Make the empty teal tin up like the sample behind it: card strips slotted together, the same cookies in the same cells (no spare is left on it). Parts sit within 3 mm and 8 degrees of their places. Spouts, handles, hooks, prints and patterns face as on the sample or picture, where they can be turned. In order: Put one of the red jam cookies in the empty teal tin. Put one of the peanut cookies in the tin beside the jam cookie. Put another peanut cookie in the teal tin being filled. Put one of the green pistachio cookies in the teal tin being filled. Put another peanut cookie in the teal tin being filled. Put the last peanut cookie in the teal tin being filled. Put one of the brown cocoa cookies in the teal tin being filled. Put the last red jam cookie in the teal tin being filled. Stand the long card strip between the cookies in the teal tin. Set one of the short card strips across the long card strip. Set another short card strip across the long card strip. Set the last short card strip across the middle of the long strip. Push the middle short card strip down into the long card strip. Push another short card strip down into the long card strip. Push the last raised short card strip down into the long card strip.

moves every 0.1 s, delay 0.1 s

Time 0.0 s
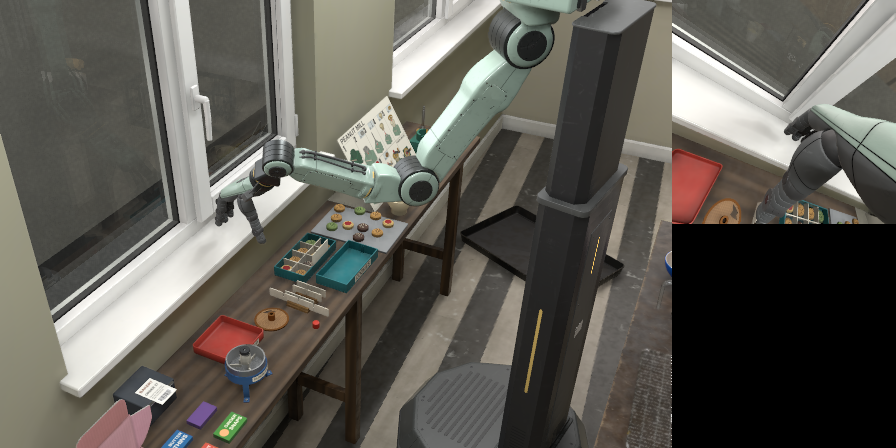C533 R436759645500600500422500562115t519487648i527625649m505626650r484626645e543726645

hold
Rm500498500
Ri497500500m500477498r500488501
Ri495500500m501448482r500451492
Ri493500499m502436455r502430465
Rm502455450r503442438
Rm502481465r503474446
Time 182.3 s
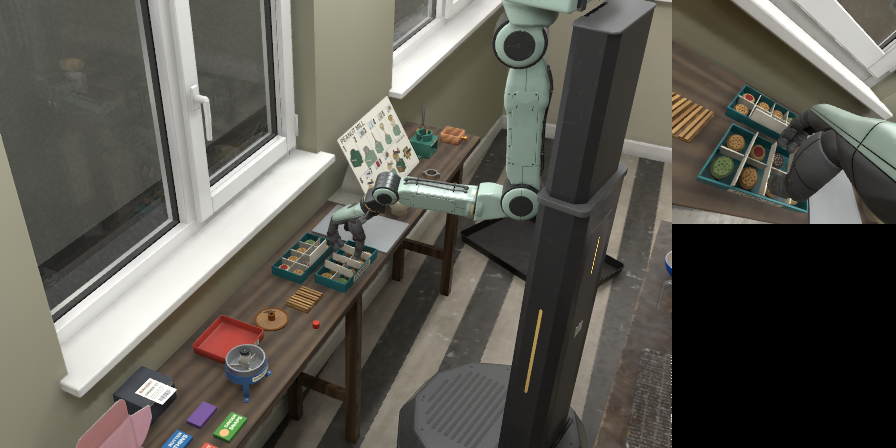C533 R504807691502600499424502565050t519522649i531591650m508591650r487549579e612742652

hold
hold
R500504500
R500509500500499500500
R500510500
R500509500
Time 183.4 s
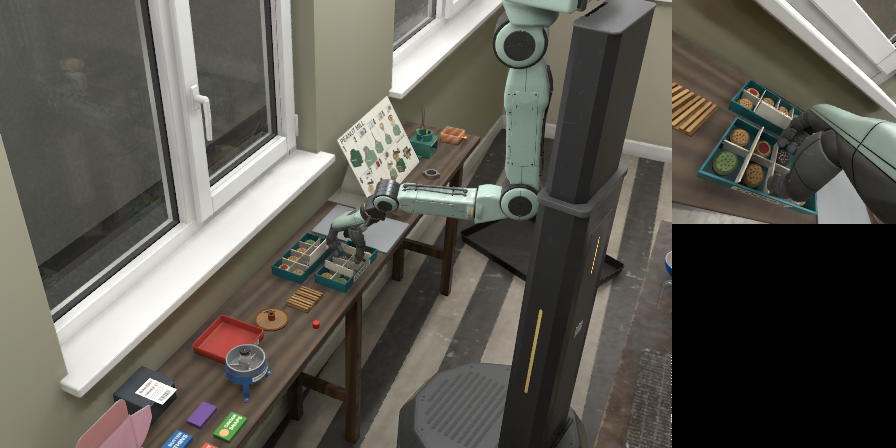C533 R504814691502600499423502564050t519522649i531590650m508591650r487549579e611742652

R501507500
R501507500
R502507500i501503501
hold
hold
R502498499i501504501
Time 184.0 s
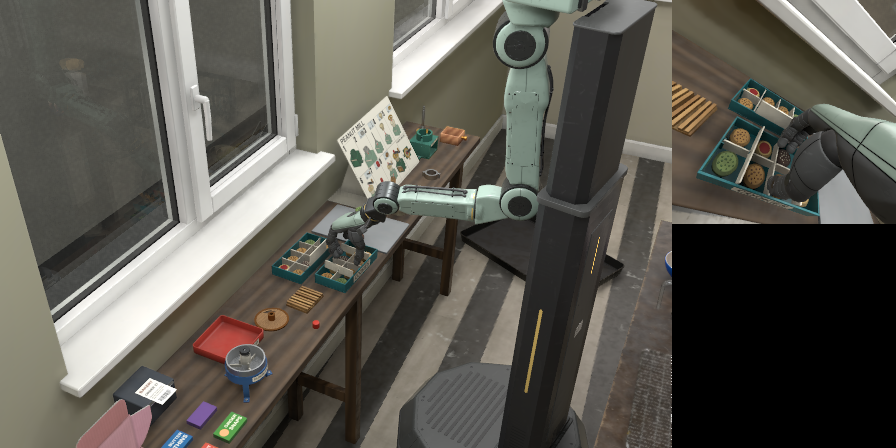C533 R504814691501600499423501564049t519521649i531589649m508591650r487549579e611742652

R502488500i500504502
R503479506
R506477512i500499500
R510486517i500498499
R512497521
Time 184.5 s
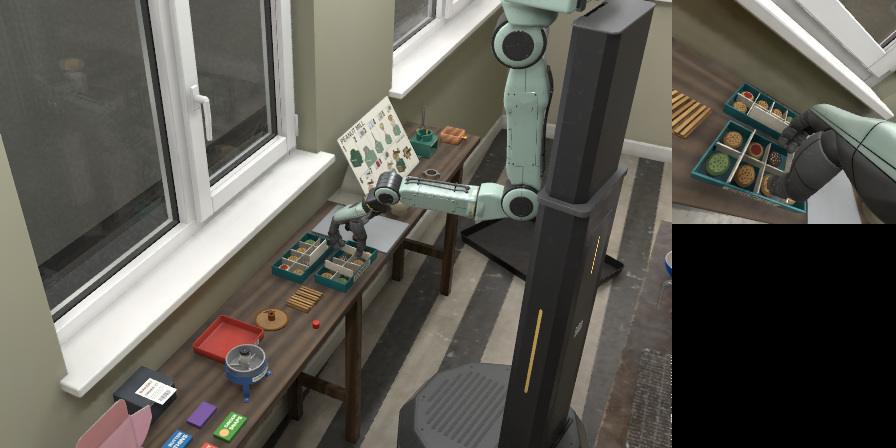C533 R506807693502600499423502564051t519522649i531593651m508591650r487549579e613742651

R510504518
R507507513
R503508506
R501508502
R500508500
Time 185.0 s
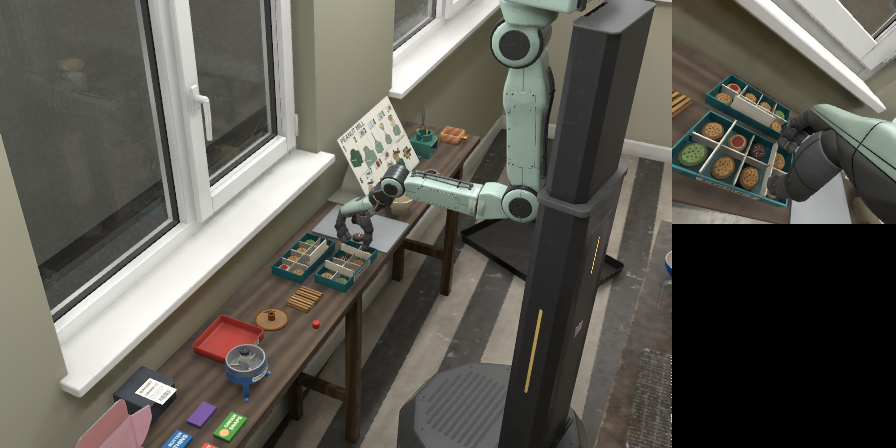C533 R510809701502600499423502564050t519522649i531591650m508591650r487549579e613742649

R500508500
R501509500
R501510500
R500511499
R500511499
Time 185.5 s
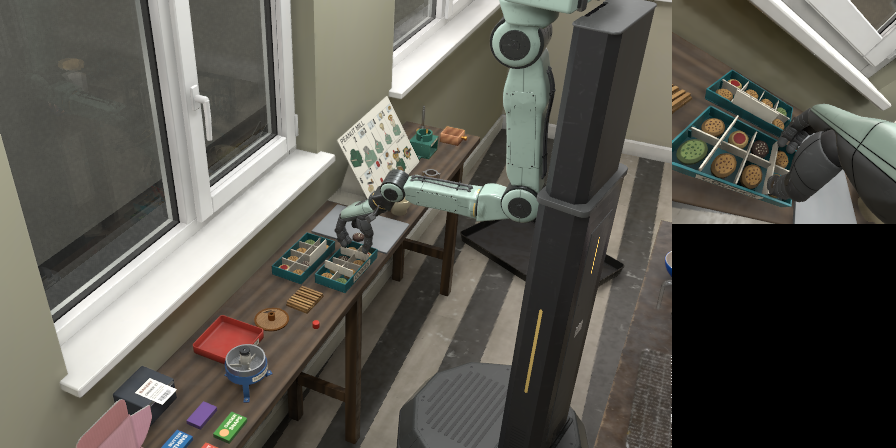C533 R510812701502600499423502564050t519521649i531591650m508591650r487549579e612742649

R501509500
R501507500i500500501
R501507499
R501508499499500499500
Ri500503501
